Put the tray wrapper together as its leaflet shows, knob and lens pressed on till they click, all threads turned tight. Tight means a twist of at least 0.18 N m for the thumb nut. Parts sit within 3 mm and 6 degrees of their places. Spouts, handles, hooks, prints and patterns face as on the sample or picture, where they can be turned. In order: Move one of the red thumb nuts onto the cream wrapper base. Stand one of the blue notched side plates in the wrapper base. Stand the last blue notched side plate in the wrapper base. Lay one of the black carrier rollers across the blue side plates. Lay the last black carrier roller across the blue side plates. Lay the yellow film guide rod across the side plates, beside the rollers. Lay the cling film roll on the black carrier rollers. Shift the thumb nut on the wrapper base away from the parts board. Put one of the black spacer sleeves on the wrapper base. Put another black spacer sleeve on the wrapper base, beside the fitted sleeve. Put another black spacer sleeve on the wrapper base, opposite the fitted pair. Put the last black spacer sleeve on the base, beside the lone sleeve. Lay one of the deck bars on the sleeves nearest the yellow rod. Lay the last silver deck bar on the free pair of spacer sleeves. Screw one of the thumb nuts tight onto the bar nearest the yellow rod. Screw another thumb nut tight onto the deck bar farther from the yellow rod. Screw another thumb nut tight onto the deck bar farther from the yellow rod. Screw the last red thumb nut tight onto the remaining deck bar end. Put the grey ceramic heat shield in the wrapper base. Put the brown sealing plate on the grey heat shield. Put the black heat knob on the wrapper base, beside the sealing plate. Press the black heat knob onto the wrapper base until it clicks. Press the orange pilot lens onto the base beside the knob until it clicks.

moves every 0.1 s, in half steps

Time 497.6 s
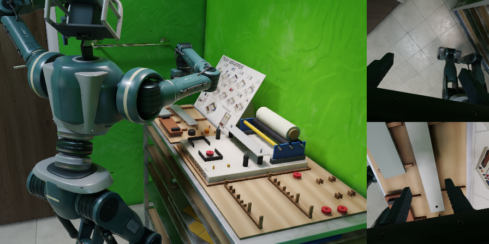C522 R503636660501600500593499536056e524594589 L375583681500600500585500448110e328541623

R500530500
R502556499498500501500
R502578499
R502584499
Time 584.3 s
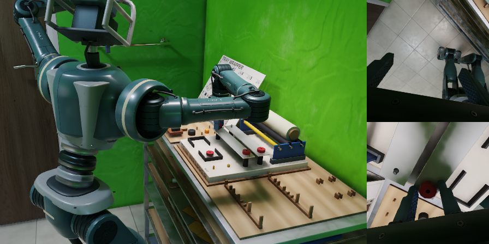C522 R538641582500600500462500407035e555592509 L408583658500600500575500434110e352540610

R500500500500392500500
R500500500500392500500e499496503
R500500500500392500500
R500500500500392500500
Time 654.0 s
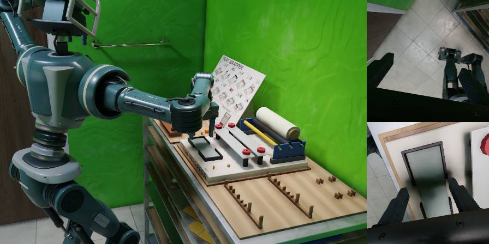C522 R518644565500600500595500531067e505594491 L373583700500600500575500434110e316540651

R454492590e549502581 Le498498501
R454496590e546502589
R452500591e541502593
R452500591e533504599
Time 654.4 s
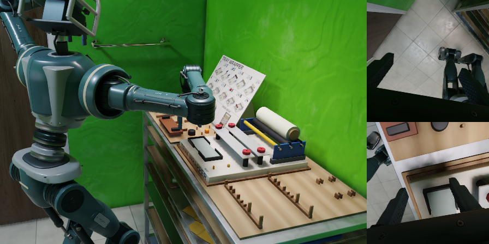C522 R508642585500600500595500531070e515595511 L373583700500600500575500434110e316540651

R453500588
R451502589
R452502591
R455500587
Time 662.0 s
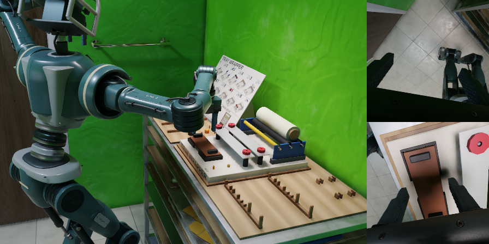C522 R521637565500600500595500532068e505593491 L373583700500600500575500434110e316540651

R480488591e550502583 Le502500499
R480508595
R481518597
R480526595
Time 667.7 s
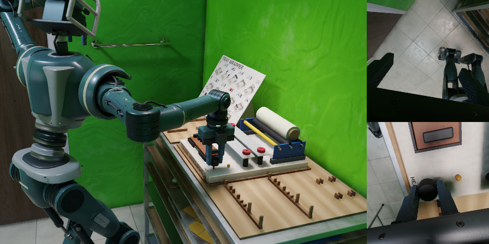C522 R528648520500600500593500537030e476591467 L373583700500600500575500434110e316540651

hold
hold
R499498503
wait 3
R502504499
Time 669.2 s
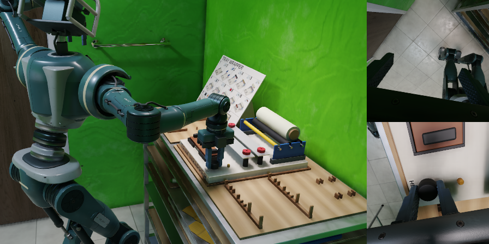C522 R528651520500600500593500537030e476592467 L373583700500600500575500434110e316540651

R500510500
R500506500
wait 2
R500508500
R500512500
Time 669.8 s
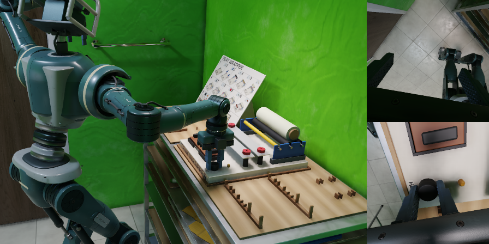C522 R528652520500600500593500537030e476592467 L372583700500600500575500434110e316540651

R500516500
R500518500
hold
R500520500
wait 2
R500522500
R500526500
hold
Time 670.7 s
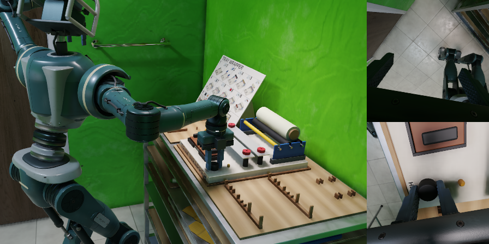C522 R528652520501600500593499537030e476591467 L372584700500600500575500434110e316540651

hold
R500520500
R500512500
R500506500
R500502500501500502511
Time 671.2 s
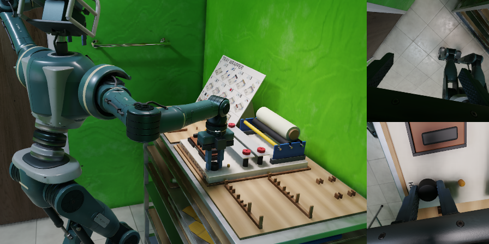C522 R528652520500600500593500537030e476591467 L372583700500600500575500434110e316540651

hold
R500500500
hold
R500496500
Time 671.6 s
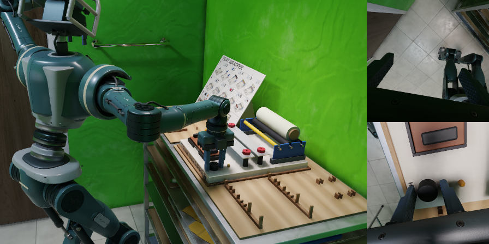C522 R528652520500600500593500537041e476591467 L373583700500600500575500434110e316540651

R500488500
R500476500
R500472500e500504500
R500476500e500506500
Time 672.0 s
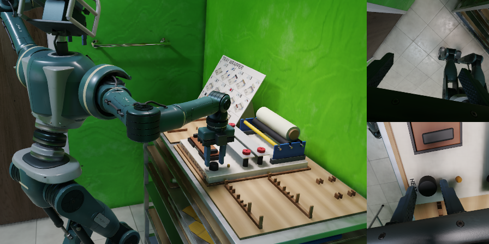C522 R528648520500600500593500537041e476591467 L373583700500600500575500434110e316540651

R500486500e500504500
hold
hold
R500500500500502500471
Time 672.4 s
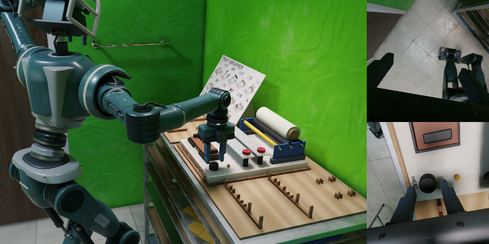C522 R528646520500600500593500536041e476592467 L373583700500600500575500434110e316540651

hold
hold
hold
hold
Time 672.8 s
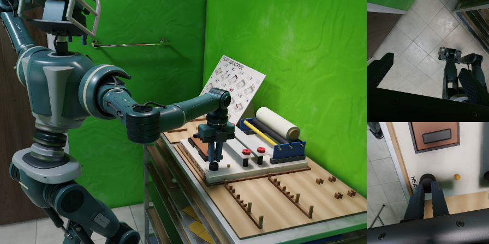C522 R528646520500600500593500536013e476592467 L373583700500600500575500434110e316540651

hold
hold
R500504500
R500508500
R500510500
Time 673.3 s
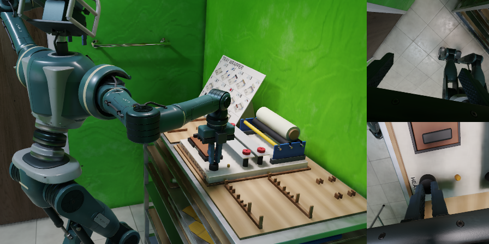C522 R528647520500600500593500536012e476592467 L373583700500600500575500434110e316540651

R500508500
R500506500
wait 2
R500508500
R500514500
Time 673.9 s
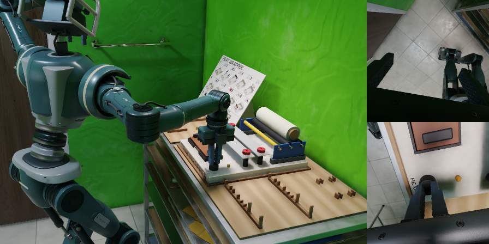C522 R528648520500600500593500536012e476592467 L372583700500600500575500434110e316540651

R500518500
R500524500
R500530500
R500534500
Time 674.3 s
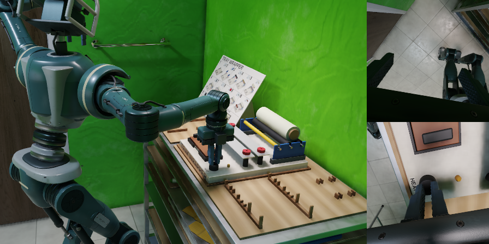C522 R528648520501600500593499536012e476591467 L372584700501600500575500434110e316540651

hold
hold
R500526500
R500518500
R500506500
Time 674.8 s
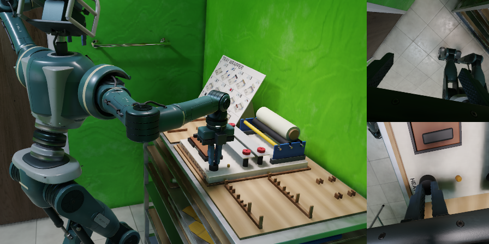C522 R528648520500600500593500536012e476592467 L372584700500600500575500434110e316540651

R500496500
R500488500
R500486500
R500492500
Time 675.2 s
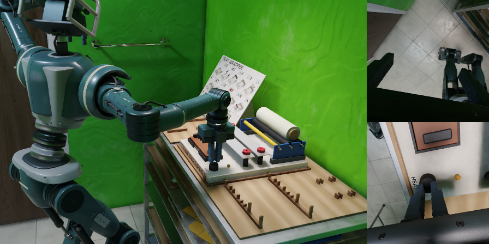C522 R528646520500600500593500536012e476591467 L373583700500600500575500434110e316540651

hold
hold
hold
R501490511
R500482524
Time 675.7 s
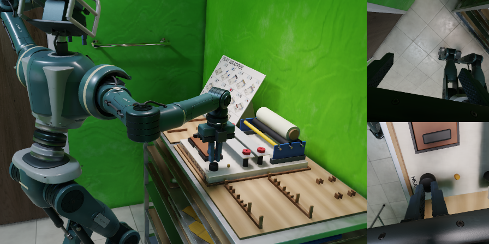C522 R528646520500600500593500536012e476591467 L373583700500600500575500434110e316540651

R499476551e539506522
R499476578500500500517e558508535
R501478597e573508548
R502482603500502500500
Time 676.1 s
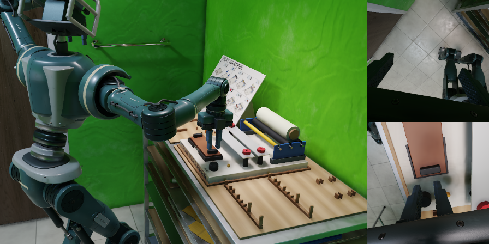C522 R528640536500600500593500536025e488593474 L373583700500600500575500434110e316540651

R502484603
R500486604500502500500
R500486604
R501484606500502500500
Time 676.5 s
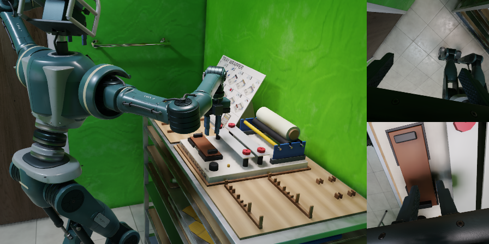C522 R529637556500600500594500534029e504593490 L373583700500600500575500434110e316540651

R501484606
R500486608
R499486606502502499500
R500486604
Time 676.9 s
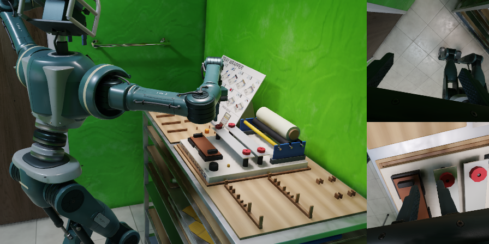C522 R529633582500600500594501533029e515594510 L373583700500600500575500434110e316540651

R500490604
R502500603500502500500e517494598
R501524597e508498589
R500548586
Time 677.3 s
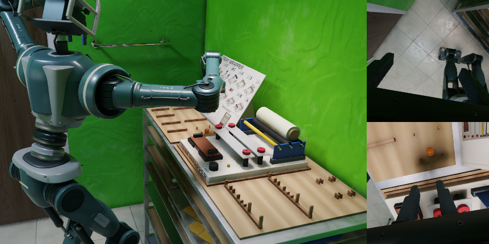C522 R529634605499600499595501532029e519593532 L373583700500600500575500434110e316539651

R500564557
R500566529
R502554510
R502534504
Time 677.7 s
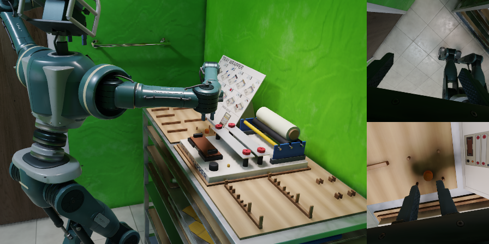C522 R529646613499600499595501532029e519598539 L373583700500600500575500434110e316540651

R500516500
hold
hold
hold
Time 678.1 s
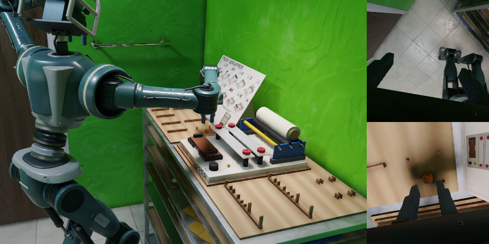C522 R529649613500600500595500532029e519599539 L373583700500600500575500434110e316540651

R501510502500500500503
R501524502
R498540501
R500546500
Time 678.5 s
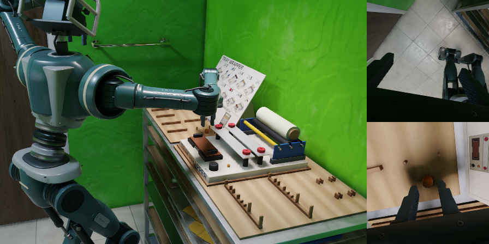C522 R529652613500600500595500532032e519600539 L373583700500600500575500434110e316540651

R500540500
R500526500
R500512500
hold
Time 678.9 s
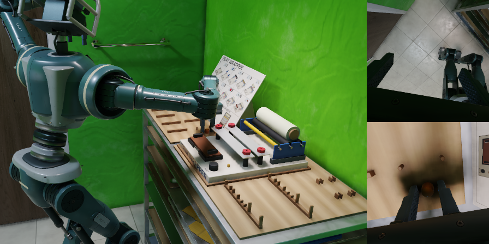C522 R529660613500600500595500532032e519603539 L373583700500600500575500434110e316540651

R500500500
R500500500500502500477
hold
hold
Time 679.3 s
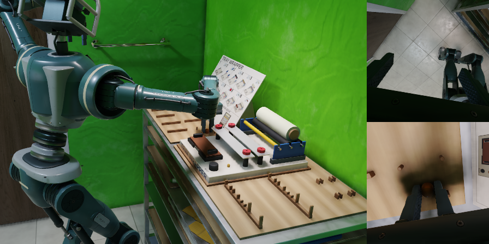C522 R529660613500600500595500531020e519603539 L373583700500600500575500434110e316540651

hold
hold
hold
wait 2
R500486500
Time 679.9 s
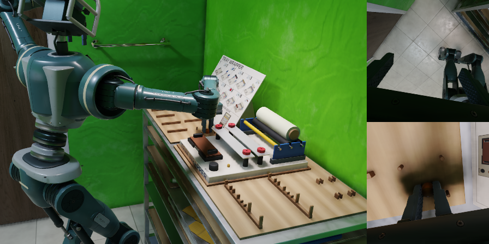C522 R529660613500600500595500531018e519603539 L373583700500600500575500434110e316540651

R499468498
R501442493
R501420488500498500500
R503408474
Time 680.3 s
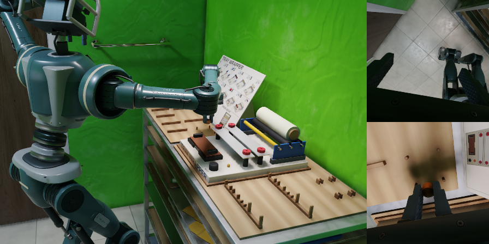C522 R529646611500600500595500532018e519599538 L373583700500600500575500434110e316540651

R507410457
R510426436
R512446417
R513474406500498500500
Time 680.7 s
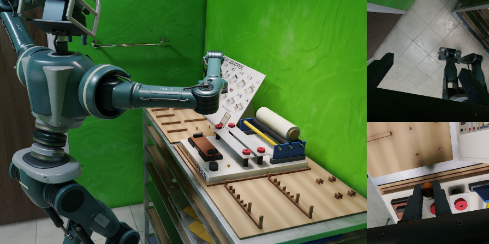C522 R531631596500600500595500532018e519593527 L373583700500600500575500434110e316540651

R514494398
R515506394498498501500
R515510396498498501500
R514510397
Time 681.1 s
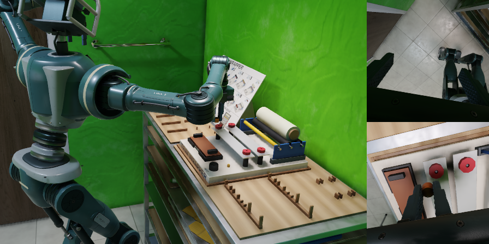C522 R534632576500600500594500534018e513594506 L373583700500600500575500434110e316540651

R514510397500498500500
R515510396
R516510398498498501500
R516510398498498501500
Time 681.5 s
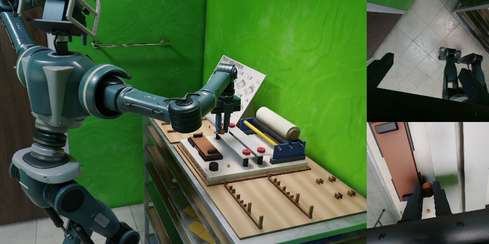C522 R537634554500600500594500535018e503593488 L373583700500600500575500434110e316540651

R514514398e447498439
R513522399500498500500e444502442
R513530406e447502452
R512542426
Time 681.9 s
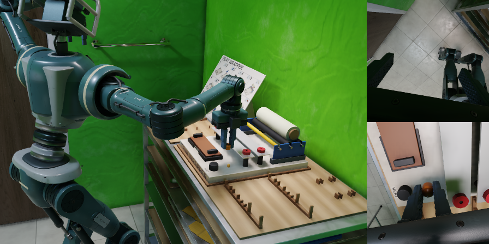C522 R540639532500600500593500536018e491593476 L373583700500600500575500434110e316540651

R509550449
R505542473
R502528490
R499514498
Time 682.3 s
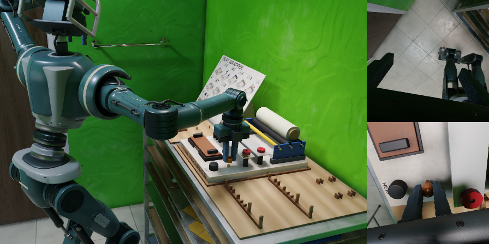C522 R541648525500600500593500536018e487592473 L373583700500600500575500434110e316540651

hold
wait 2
R500502500
R501506502
R501508502
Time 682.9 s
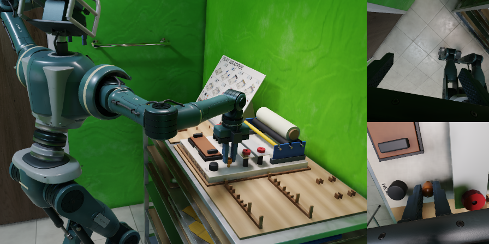C522 R541649525500600500593500536018e487592473 L373583700500600500575500434110e316540651

R501510502
R500510500
R500510500
R500510500
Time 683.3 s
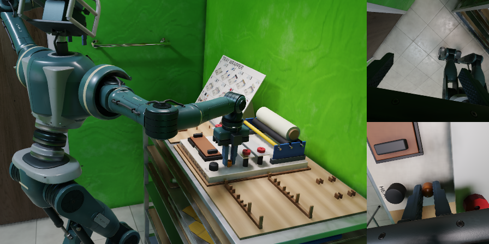C522 R541651525500600500593500536018e487592473 L373583700500600500575500434110e316540651

R500510500
R500508500
hold
hold
R500508500
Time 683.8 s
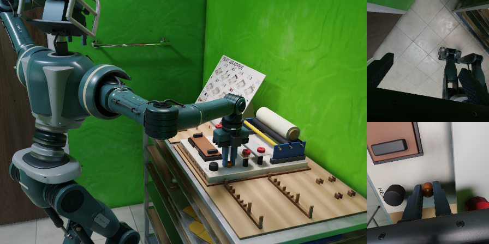C522 R541652525500600500593500536018e487592473 L373583700500600500575500434110e316540651

R500512500
R500516500
R500520500
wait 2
R500524500
R500526500
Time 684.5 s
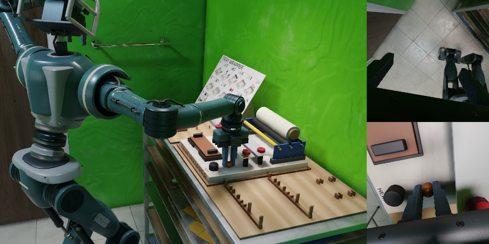C522 R541652525501600500593499536018e487592473 L372583700500600500575500434110e316540651

R500530500
R500532500
R500532500
hold
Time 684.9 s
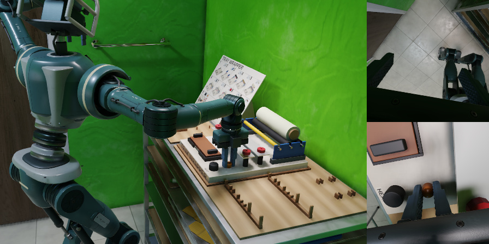C522 R541653525501600500593499536019e487592473 L372584700501600500575500434110e316540651

hold
hold
R500520500
R500512500
R500504500
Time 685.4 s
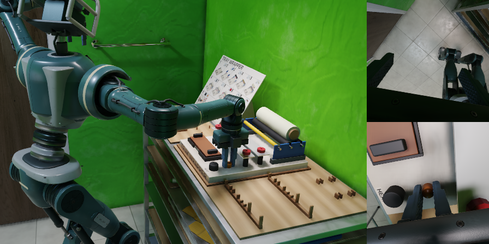C522 R541653525500600500593500536018e487592473 L372583700500600500575500434110e316540651

R500498500
hold
hold
hold
R500498500500500500511
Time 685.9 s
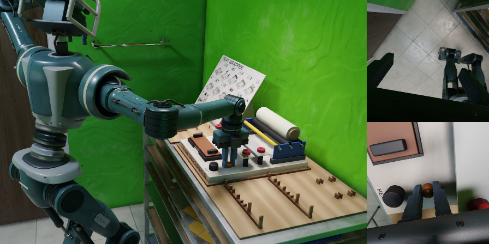C522 R541653525500600500593500536018e487592473 L373583700500600500575500434110e316540651

hold
hold
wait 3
R500500500
R500498500
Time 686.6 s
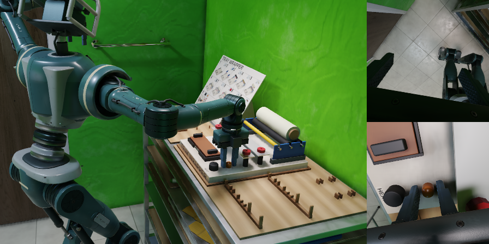C522 R541653525500600500593500536029e487592473 L373583700500600500575500434110e316540651

R500488500
R501472502
R498446505e503508501
R496422511e506510504
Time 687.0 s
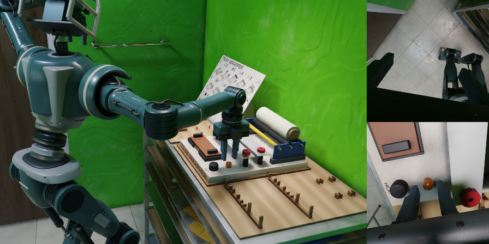C522 R541644526500600500593500536029e487592473 L373583700500600500575500434110e316540651

R491410519
R487410533
R480420551
R475436565498498501540
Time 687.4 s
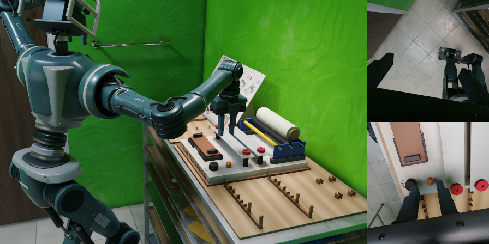C522 R538625534500600500593500536029e492593477 L373583700500600500575500434110e316540651

R474460567498498501540
R476478562500500500540
R482492546501500502540
R489498529501500502533
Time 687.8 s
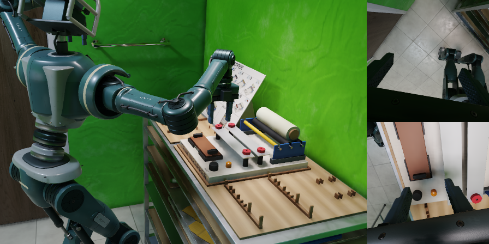C522 R533621546500600500593500537061e499592484 L373583700500600500575500434110e316540651

R495502513
hold
hold
R500500500
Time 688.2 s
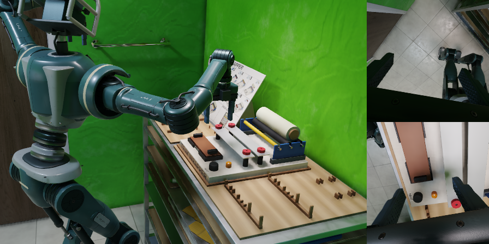C522 R533621547500600500593500537080e500592485 L373583700500600500575500434110e316540651

hold
hold
hold
hold
